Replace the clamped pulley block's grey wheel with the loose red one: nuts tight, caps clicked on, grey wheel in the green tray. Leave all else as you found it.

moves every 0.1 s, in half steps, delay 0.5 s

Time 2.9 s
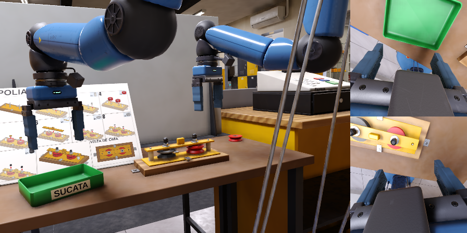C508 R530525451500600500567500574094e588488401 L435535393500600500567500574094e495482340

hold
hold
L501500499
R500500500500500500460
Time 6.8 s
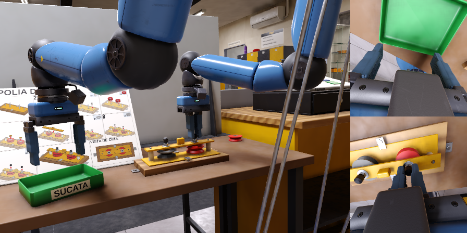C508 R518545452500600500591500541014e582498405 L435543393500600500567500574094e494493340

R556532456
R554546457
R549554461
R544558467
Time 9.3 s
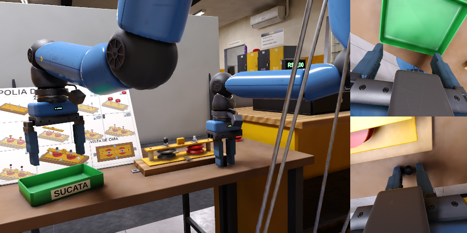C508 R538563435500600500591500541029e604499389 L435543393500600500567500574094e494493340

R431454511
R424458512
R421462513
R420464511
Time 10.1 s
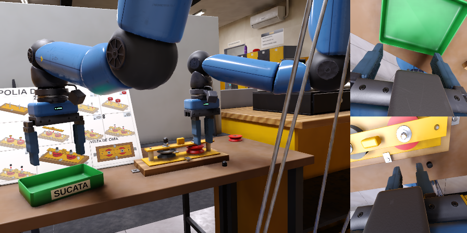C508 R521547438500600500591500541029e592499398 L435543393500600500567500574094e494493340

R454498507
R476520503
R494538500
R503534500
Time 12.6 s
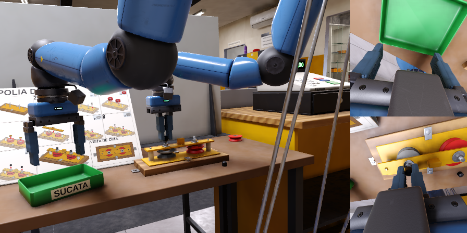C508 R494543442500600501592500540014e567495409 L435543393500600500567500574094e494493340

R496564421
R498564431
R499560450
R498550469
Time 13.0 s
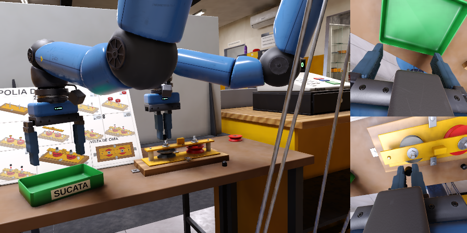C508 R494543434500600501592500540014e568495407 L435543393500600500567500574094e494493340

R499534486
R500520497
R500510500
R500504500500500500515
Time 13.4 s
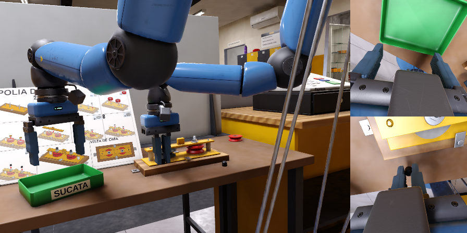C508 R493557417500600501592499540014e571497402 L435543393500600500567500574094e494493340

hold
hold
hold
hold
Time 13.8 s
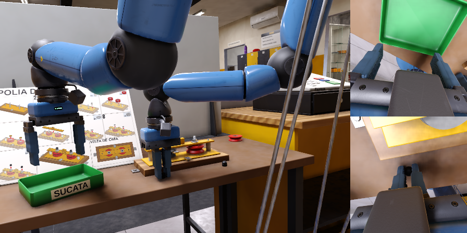C508 R493564415500600501592500540014e571497401 L435543393500600500567500574094e494493340

hold
hold
hold
hold
R500492500
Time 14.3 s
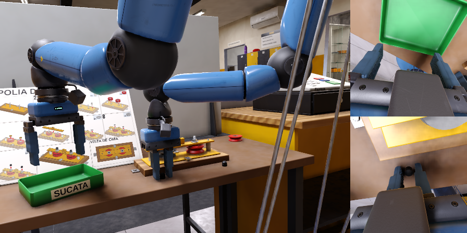C508 R493565415500600501592500540030e571497401 L435543393500600500567500574094e494493340

R500484500
R500478500
R500470500500498500503
R502456507500488500500
R505440515500474500500
R511432539500464500500
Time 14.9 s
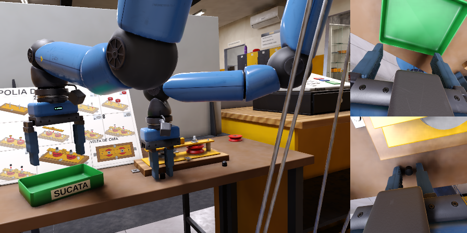C508 R493563415500600501592500540029e571497401 L435543393500600500567500574094e494493340

R516434566499456499500
R523452585499452499500
R525470598500452500500
R528486603500452500500
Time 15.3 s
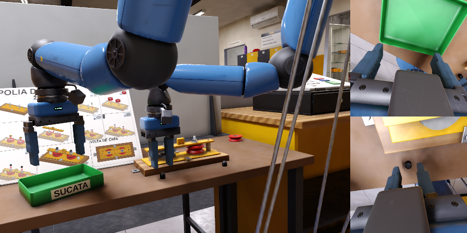C508 R493555416500600501589500546032e572497401 L435543393500600500567500574094e494493340

R528496603501452499500
R527504605501452499500
R527508605503452500500
R528514603503452500500
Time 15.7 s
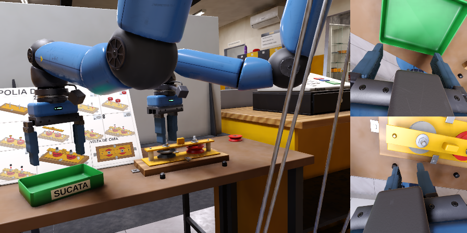C508 R497543431499600500568501573032e572497404 L435543393500600500567500574094e494493340

R528518603500452500500
R528520603500452500500
R527522602503452500500
R527526602503454500500
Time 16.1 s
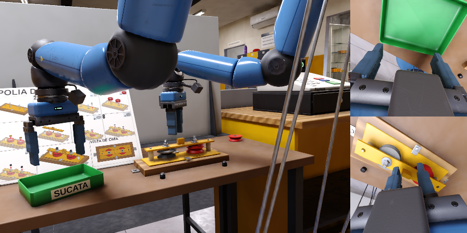C508 R503542454500600499537501593032e570495411 L435543393500600500567500574094e494493340

R526528599503454500500
R523526591501452501500
R520524580500452500500
R516522560501460499500
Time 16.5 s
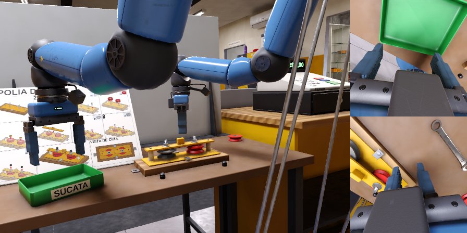C508 R509546477499600499500501600032e567493421 L435543393500600500567500574094e494493340

R512516540503470500500
R505508521501484501500
hold
hold
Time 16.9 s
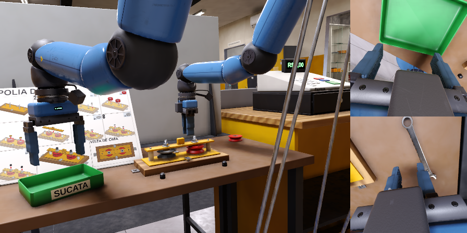C508 R515552498499600499465501594032e564487433 L435543393500600500567500574094e494493340

hold
R500516500501498499500
R499530501500496500500
R497538500500496500500
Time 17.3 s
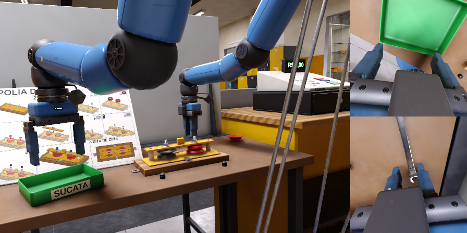C508 R517555506499600499448500585032e562482441 L435543393500600500567500574094e494493340

R499538501500496500500
R500528500500496500500
R500514500
R500506500
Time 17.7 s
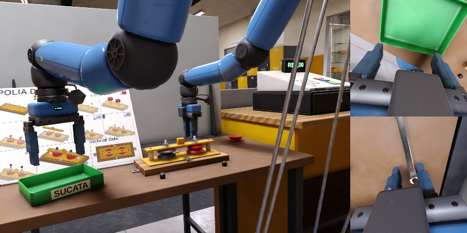C508 R517558506500600500447500585032e562481442 L435543393500600500567500574094e494493340

hold
hold
R500500500500500500468
hold
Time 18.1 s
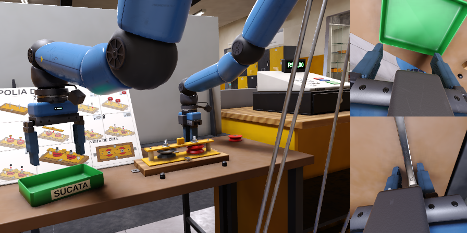C508 R517565506500600499445501583032e560479444 L435543393500600500567500574094e494493340

hold
hold
hold
hold
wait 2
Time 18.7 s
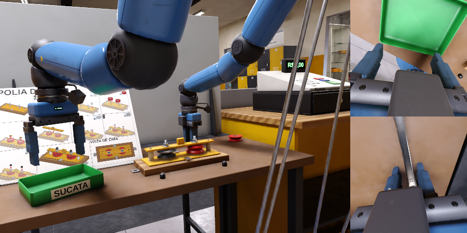C508 R517565506500600499445500583032e560478445 L435543393500600500567500574094e494493340

R501492499
R500484497500504500500
R498474490500524500500
R496468480500550500500
R495466463500576500500
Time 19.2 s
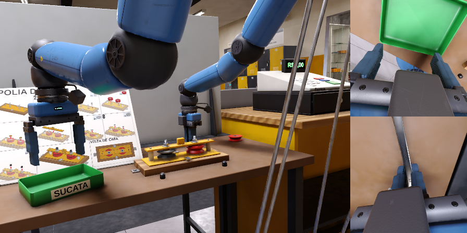C508 R516565506500600499445500583014e559478445 L435543393500600500567500574094e494493340

R492464447500592500500
R491468435500598500500
R491472433500600500500
R489476431500600500500
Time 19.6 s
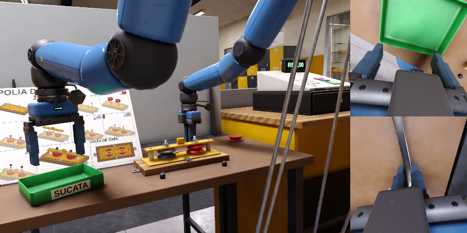C508 R516562505500600500452500587014e561480442 L435543393500600500567500574094e494493340

R488478430499600501500
R491482435499600501500
R491486444497598500500
R493492456499584499500
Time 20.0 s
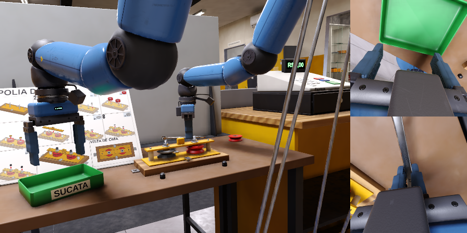C508 R515554494500600501516499599014e565488432 L435543393500600500567500574094e494493340

R496496469500564500500
R498498485500536500500
hold
R500500500
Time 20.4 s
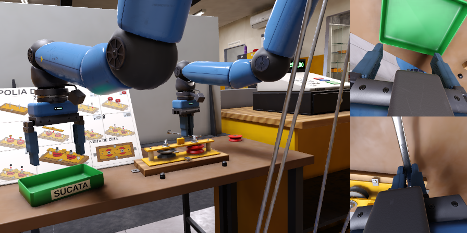C508 R512550479500600501580500560014e569493422 L435543393500600500567500574094e494493340

hold
R500498497
R506498484
R514498472
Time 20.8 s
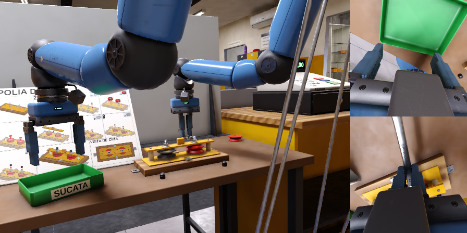C508 R511548472500600501599500516014e570494418 L435543393500600500567500574094e494493340

R513498474
R510498480
R506498484
R504500487
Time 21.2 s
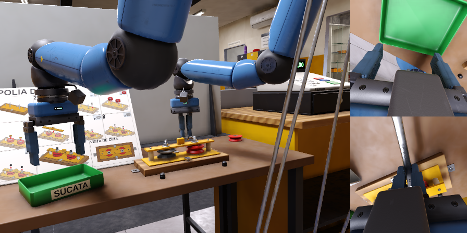C508 R511548472500600500599500515014e570494418 L435543393500600500567500574094e494493340

R503500494
hold
hold
hold
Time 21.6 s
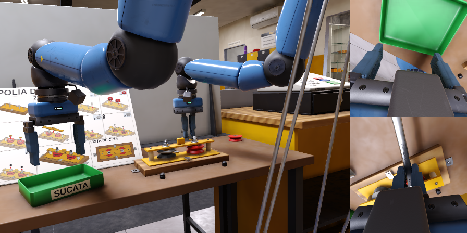C508 R514548466500600501599500515014e574496414 L435543393500600500567500574094e494493340

R501498496
R501498493
R495498493500486500500
R488498492499472501500
R485500492499466501500
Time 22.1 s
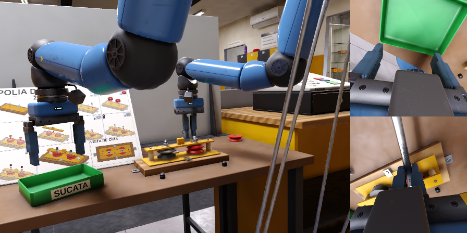C508 R515548465501600500599499515014e575496413 L435543393500600500567500574094e494493340

R482500490499460501500
R481500488499458501500
R481500485499456501500
R482500484499456501500
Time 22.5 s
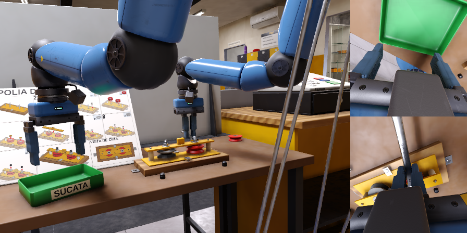C508 R514548464501600501598499522014e575496412 L435543393500600500568500574094e494493340

R485500487499462501500
R490500493
R489500503500500500500
R471498520
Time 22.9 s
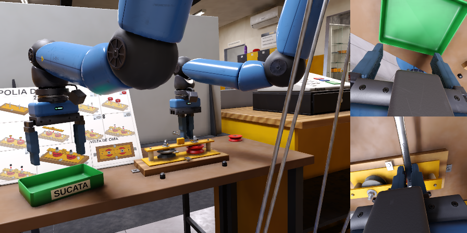C508 R511548463500600501588499548014e573496413 L435543393500600500568500574094e494493340

R455498529
R467498522
hold
hold
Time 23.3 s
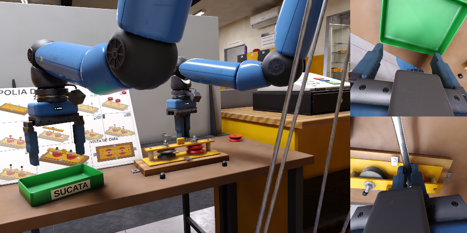C508 R508548462500600500576500565014e572496413 L435543393500600500567500574094e494493340

hold
hold
R500500500
R499496501
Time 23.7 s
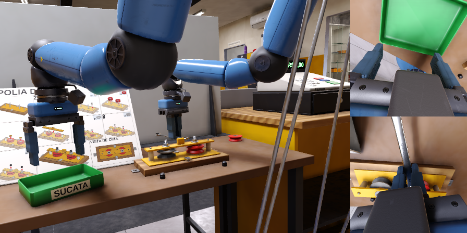C508 R501548466500600500577500564014e565493418 L435543393500600500567500574094e494493340

R499490501
R490486496500508500500
R475490491500524500500
R463498488500540500500
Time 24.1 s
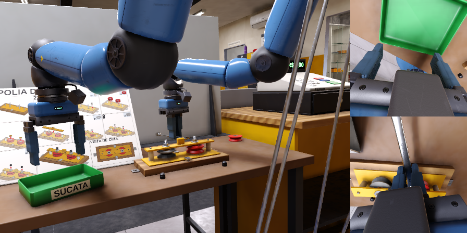C508 R502548466500600501577500564014e566493418 L435543393500600500567500574094e494493340

R452504484500554500500
R452508484500556500500
R463508488500546503500
R477506493500532503500
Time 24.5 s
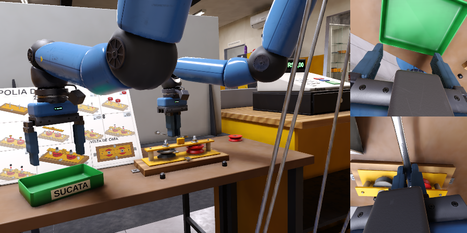C508 R500546466500600500580500560014e565492418 L435543393500600500567500574094e494493340

hold
hold
hold
hold
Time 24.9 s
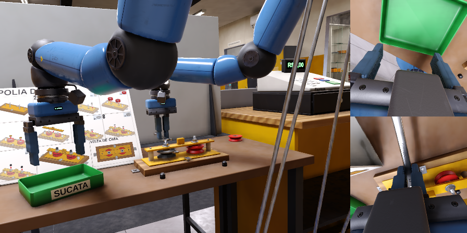C508 R490548463501600500597499525014e558490419 L435543393500600500567500574094e494493340

R506498484
R511498470
R513500471
R510498480
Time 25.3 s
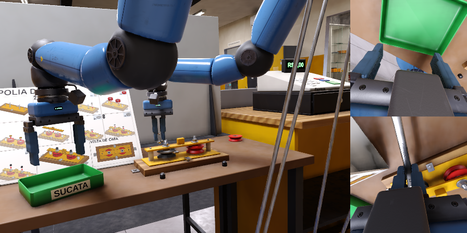C508 R488548462500600500599500515014e557489420 L435543393500600500567500574094e494493340

R508500485
R505500486
hold
hold
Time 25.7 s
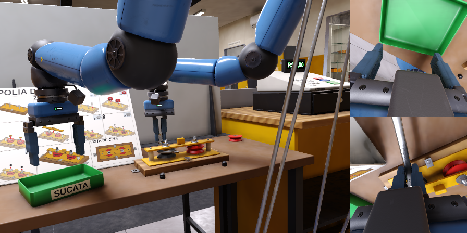C508 R490548458500600500599500516014e559490417 L435543393500600500567500574094e494493340

hold
R501500496
R502500491500500500500
R495500490500488500500
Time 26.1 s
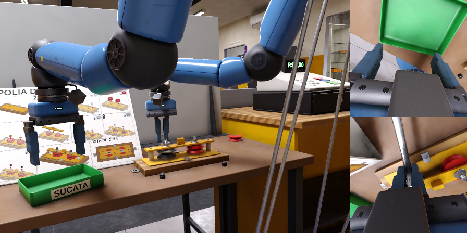C508 R492548455500600500599500516014e561492415 L435543393500600500567500574094e494493340

R488498492500474500500
R484498491497466500500
R481498488499458501500
R479498487499456501500
R481498485499458501500
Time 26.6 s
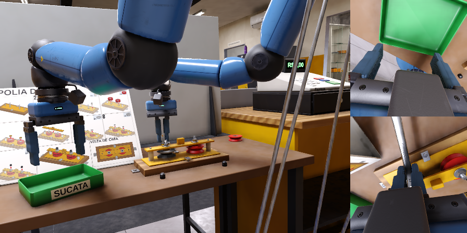C508 R492548454500600501599500516014e562492415 L435543393500600500567500574094e494493340

R482498484499458501500
R484498485499462501500
R487498494
R489498503499500501500
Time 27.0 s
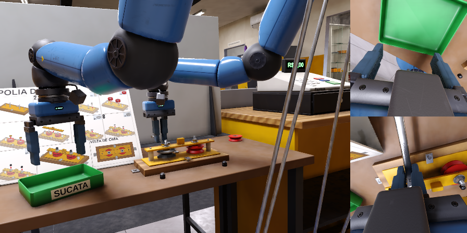C508 R490548454500600501593499538015e560491415 L435543393500600500568500574094e494493340

R481498512
R473498518
R478498512
hold
